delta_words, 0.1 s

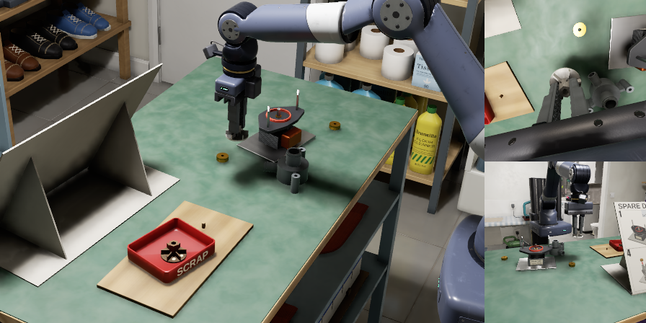R 17 833 1451, 0 100 0, 49 0 87, 15. Camera 969, 2 54 84, 100 -3 0

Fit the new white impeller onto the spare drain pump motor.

R right 31 up 24 away 52 cw 4 close 15
